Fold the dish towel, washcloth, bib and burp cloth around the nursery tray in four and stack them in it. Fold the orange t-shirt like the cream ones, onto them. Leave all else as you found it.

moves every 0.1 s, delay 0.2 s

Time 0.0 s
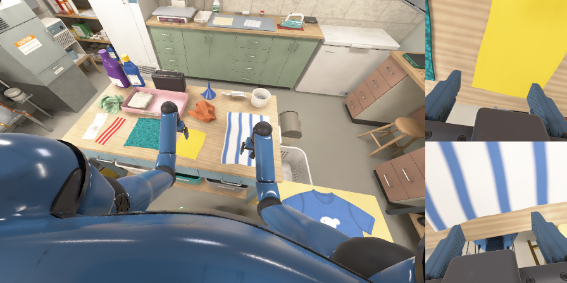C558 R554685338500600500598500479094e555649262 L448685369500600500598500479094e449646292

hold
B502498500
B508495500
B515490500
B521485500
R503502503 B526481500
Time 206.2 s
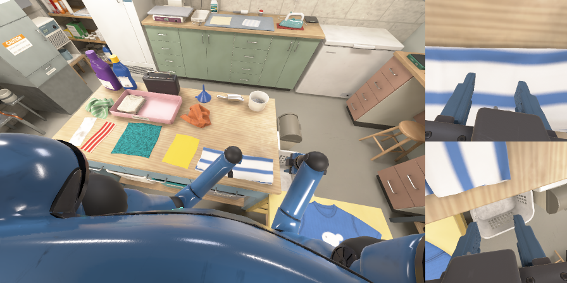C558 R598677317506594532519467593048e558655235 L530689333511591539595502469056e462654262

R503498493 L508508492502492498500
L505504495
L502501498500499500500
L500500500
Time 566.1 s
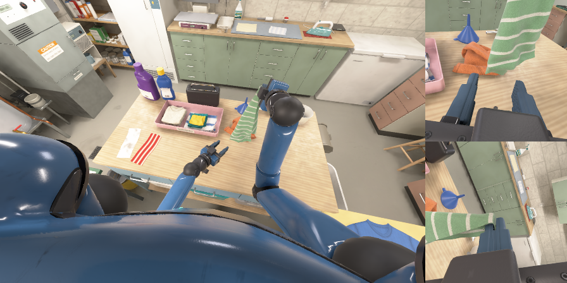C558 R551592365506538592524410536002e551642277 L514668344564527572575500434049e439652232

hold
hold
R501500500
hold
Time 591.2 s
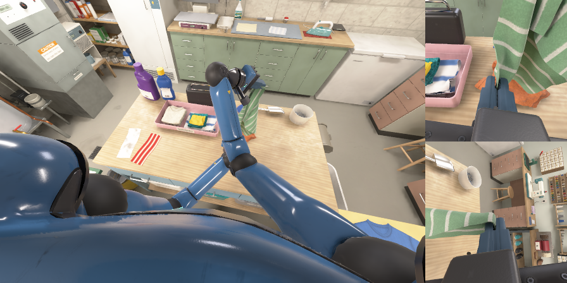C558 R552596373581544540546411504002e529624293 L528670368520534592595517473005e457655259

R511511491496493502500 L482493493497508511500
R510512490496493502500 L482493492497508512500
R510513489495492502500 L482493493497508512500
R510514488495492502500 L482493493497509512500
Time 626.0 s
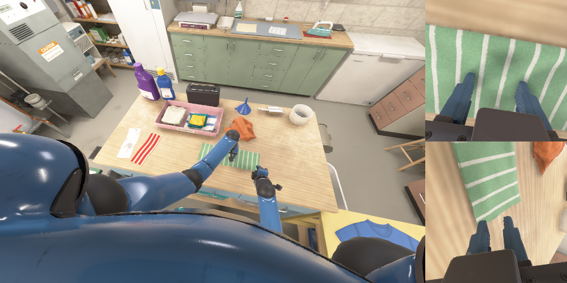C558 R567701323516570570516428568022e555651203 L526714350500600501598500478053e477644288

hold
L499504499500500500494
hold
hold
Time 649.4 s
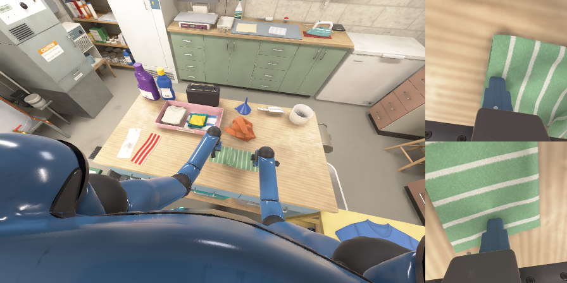C558 R568714340506597524522475594000e557654246 L501714356500600501598501478000e466648285

L491503501
L489503501
L488504502
L488503502
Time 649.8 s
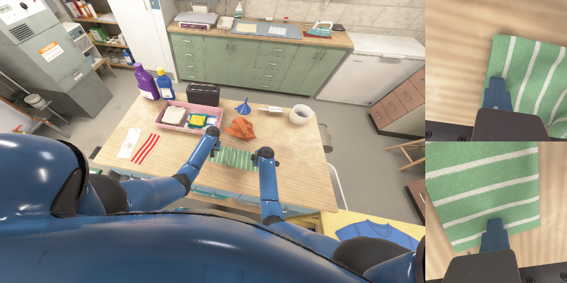C558 R568714340506597524522475594000e557654246 L499714356500600501598500478000e465648284

L487503502
L486503502
L486503503
L486503503
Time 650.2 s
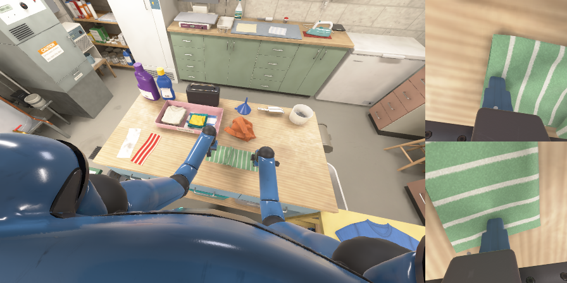C558 R568714340506597524522475594000e557654246 L494714357500600501598500478000e463649284

L486503503
L487503502
L487503502
L487503502
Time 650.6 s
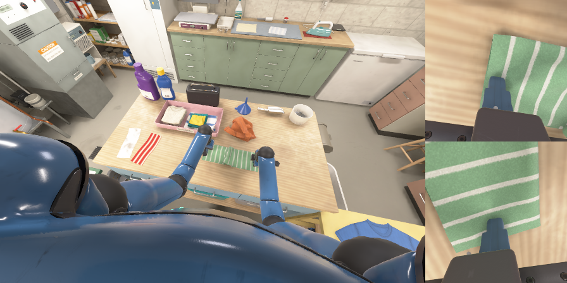C558 R568714340506597524522475594000e557654246 L488714359500600501598500478000e461649283

L489503502
L490503502
L490503502
L492503501
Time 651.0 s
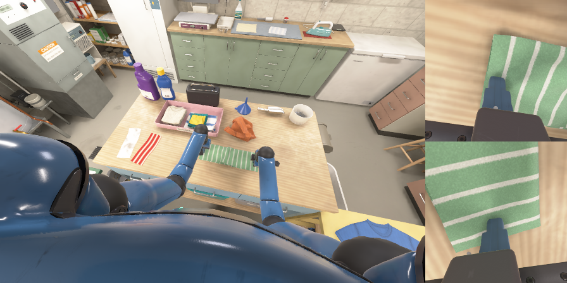C558 R568714340506597524522475594000e557654246 L483714360500600501598500478000e459649283

L495503500
hold
L499503500
hold
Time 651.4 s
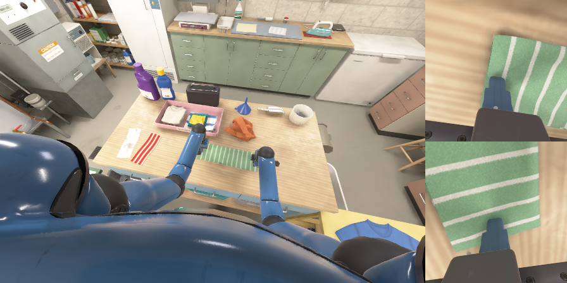C558 R568714340506597524522475594000e557654246 L481714360500600501598500478000e459649283

hold
R500499500 L499500500
R500496500 L499497500
R500493500 L500494500
R500490500 L501491499
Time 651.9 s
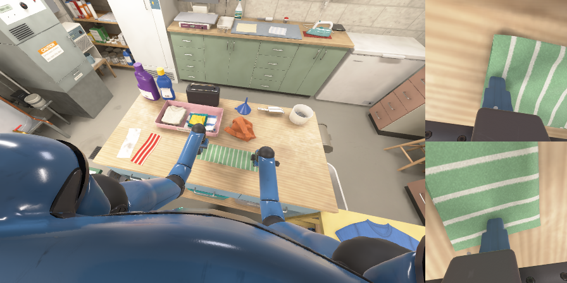C558 R568712339506597524522475594000e557654245 L481713360499600500598501478000e459649283

R500489499 L501492499
R500489499500500500510 L502493499500500500510
R501490499500500500507 L506495498500500500508
R503490500500500500510 L512498497500500500514
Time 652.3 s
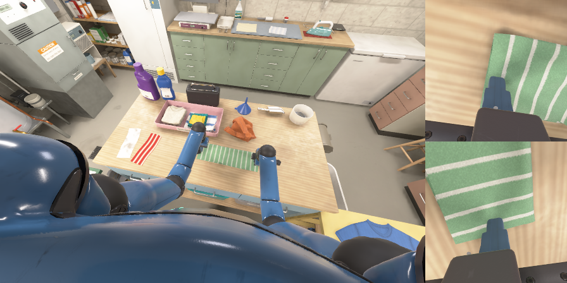C558 R568708339506597524522475594000e557654245 L481710360499600500598501478000e459650283

R506490499 L521499495
R508489498500500501515 L530498493500500500518
R511489496 L539498490
R513489496500500500506 L545499488500500500509
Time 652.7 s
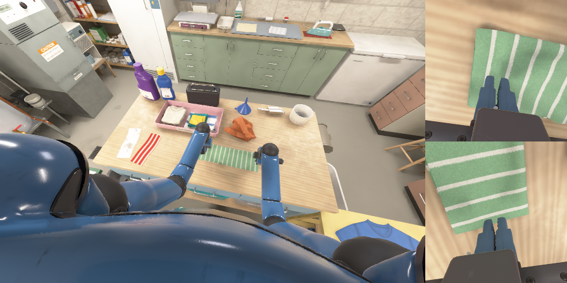C558 R571704338505597524522475594015e558654245 L490709357499600500598501478022e462649282

R514490496 L547499488
R514490496500500500506 L547499489500500499508
R514490496 L541500490
R513491497500500499504 L534499492500500499505
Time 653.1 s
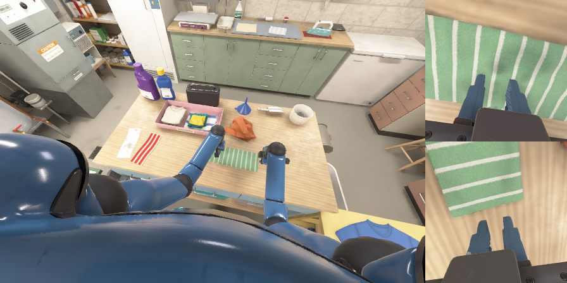C558 R577699337505597524522475594027e558654245 L511709352499600501598501478039e469647284

R511492497 L524499494
R509493497500500500503 L515500496
R508494498 L508503498
R507494498 L505504499
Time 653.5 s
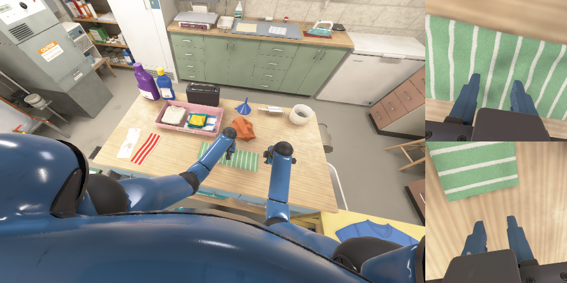C558 R582695335506597524522475594034e559654245 L522709350500600501598501479044e474645285

R506495499 L504506499
R505496499500500500504 L503507499
R505496499 L502508499
R504496499 L501508499
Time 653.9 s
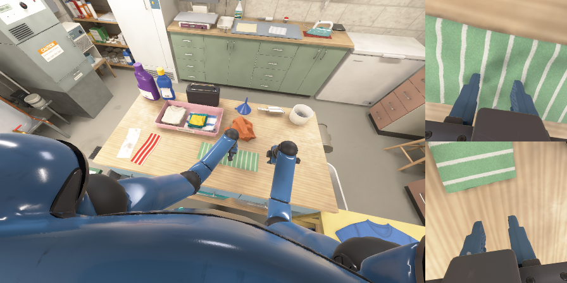C558 R585693335505597524522475594038e560654245 L524712349500600500598500478044e476645286

R503497499 L501507500
R503498499 L500506500
hold
R501500500500500500503
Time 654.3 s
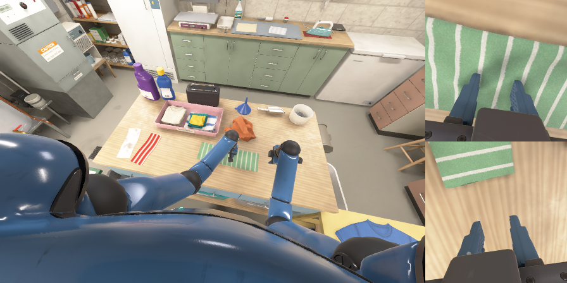C558 R586692334505597524522475594038e560654246 L525714349500600501598500478044e476644287

hold
R500500501
hold
hold
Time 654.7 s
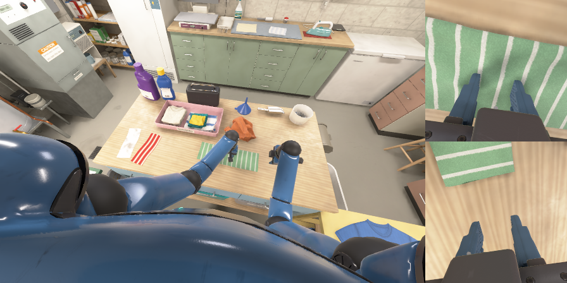C558 R586692334505597524522475594041e560654246 L525714349500600501598500478044e476644287

hold
hold
L499504500500500501495
hold
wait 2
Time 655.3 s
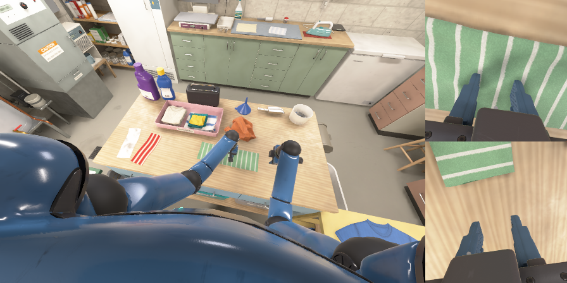C558 R586692335505597524522475594041e560654246 L525714350500600501598500478044e476644287

hold
hold
L499504500500500500495
hold
hold
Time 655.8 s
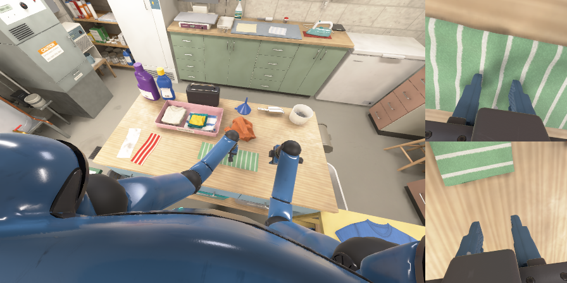C558 R586692335505597524522475594041e560654246 L525714350500600501598500478035e476644287

hold
L499504499500500501495
hold
hold
hold
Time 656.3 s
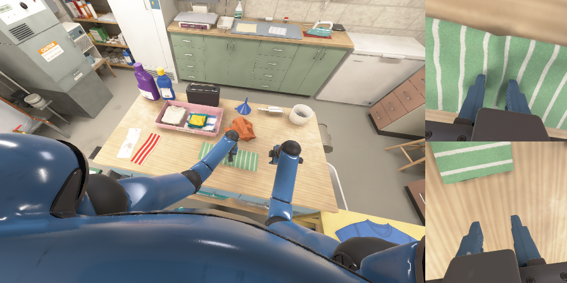C558 R586692334505597524522475594041e560654246 L525714349500600501598500478031e476644287

L498504499500500500495
hold
hold
hold
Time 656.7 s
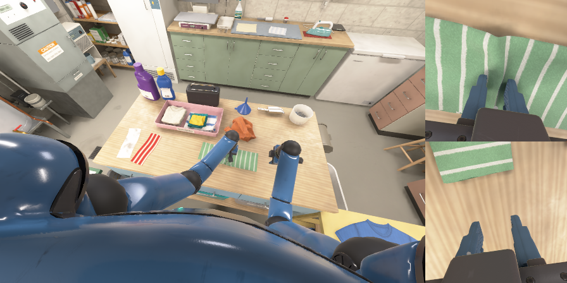C558 R586692334505597524522475594041e560654246 L525714349500600501598500479026e476645286

L498504500499500501494
hold
hold
hold
L499504499500500500495
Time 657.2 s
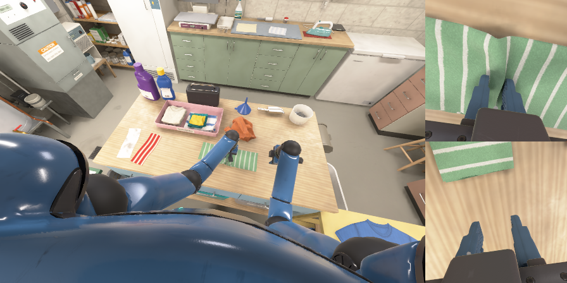C558 R586692335505597524522475594041e560654246 L525714350500600500598500479021e476644287

hold
hold
hold
L498504499500501501494
hold
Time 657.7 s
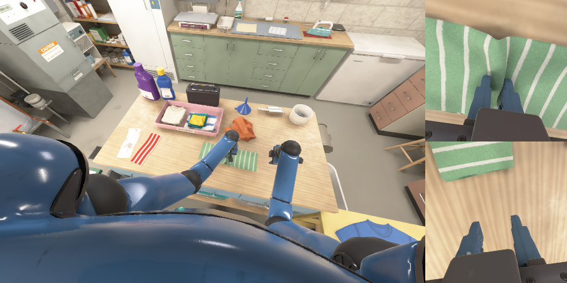C558 R586692334505597524522475594041e560654246 L525714349500600501598500479017e476644287

hold
hold
L499504500500500500494
L499504500500500500494
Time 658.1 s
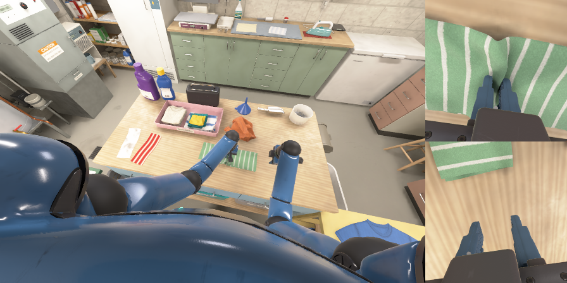C558 R586692334505597524522475594041e560654246 L525714349500600501597500478006e476644287

L498504499
hold
hold
hold
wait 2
